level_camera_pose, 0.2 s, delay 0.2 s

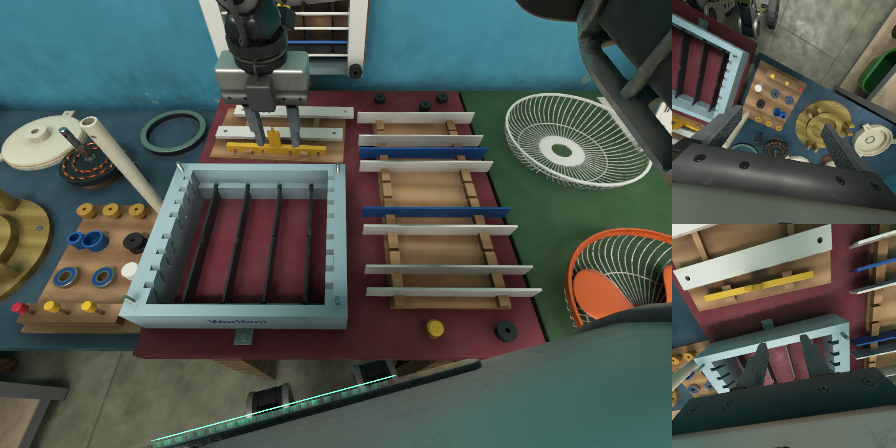R -91 322 369, 0 100 -1, 100 0 -3, 44. L -410 161 142, 0 100 0, -97 0 -23, 110. Base. Head -13 57. Camera 438, 0 84 54, 100 0 0
R477581342500600499600500497044 L398540286500600500403500477110 B500500500 E500500

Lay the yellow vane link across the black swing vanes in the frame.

R471583360500600500600500495044
